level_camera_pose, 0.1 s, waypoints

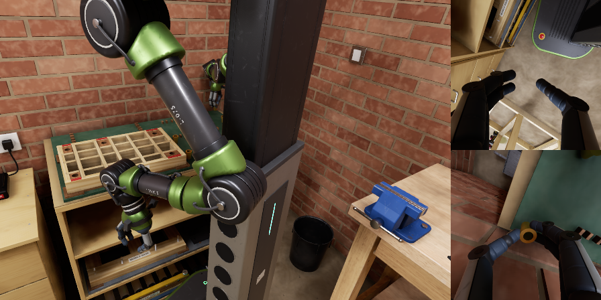R -14 603 1598, 0 100 0, -47 0 -88, 14, tips 0 -15 143, 12 15 146, -12 18 147. L -223 678 605, -18 98 10, 85 21 -49, 32, tips 0 25 145, 12 -24 146, -12 -24 146. Base. Camera 1513, 3 49 87, 100 -7 0
R496651650500600500453500412014t500500500i500500500m500500500 L444670401482598510585521451032t500500500i500500500m500500500 B500500500

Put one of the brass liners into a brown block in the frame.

R486633637500600499453500412000t500528484i500475488m500472486
